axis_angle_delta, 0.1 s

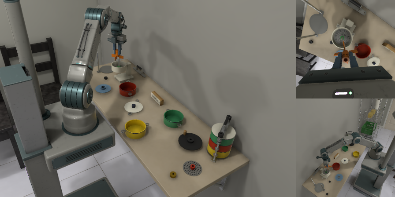R 503 476 228, 0 -1 -100, 54 -84 1, 22. Base. Camera -207 -902 957, 47 67 -58, 83 -55 4

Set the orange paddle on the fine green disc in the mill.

position: 1.8 2.3 0.4; rotation: 0.77 -0.63 0.09 0.4; gripper: 1.1
base: 0.0 0.0 0.0
